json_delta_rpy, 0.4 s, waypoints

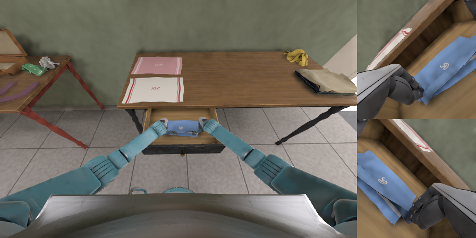R 529 -148 709, 2 0 -100, 100 3 2, 0, tips 15 31 124, 21 44 124, 4 43 123. L 521 88 708, 2 0 -100, -100 -3 -2, 0, tips 14 -43 123, 22 -47 125, 5 -44 123. Base. Head 0 55. Camera 124 0 1400, 57 0 -82, 0 -100 0

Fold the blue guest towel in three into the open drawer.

{"right": {"position": {"x": -13.9, "y": -0.2, "z": -17.9}, "rotation": {"roll": 0.0, "pitch": 5.2, "yaw": 0.0}, "thumb": {"thumb_x": 4.3, "thumb_y": 36.1, "thumb_z": -17.0}, "index": {"index_x": -3.0, "index_y": -21.9, "index_z": -12.7}, "middle": {"middle_x": 1.8, "middle_y": -8.8, "middle_z": -5.6}}, "left": {"position": {"x": -13.7, "y": 0.4, "z": -17.7}, "rotation": {"roll": -0.1, "pitch": 5.4, "yaw": 0.0}, "thumb": {"thumb_x": 6.1, "thumb_y": -30.5, "thumb_z": -18.8}, "index": {"index_x": -5.0, "index_y": 24.6, "index_z": -14.2}, "middle": {"middle_x": 0.4, "middle_y": 8.4, "middle_z": -5.2}}, "base": {"forward": -0.1, "left": -0.1, "turn_left": 0.0}}
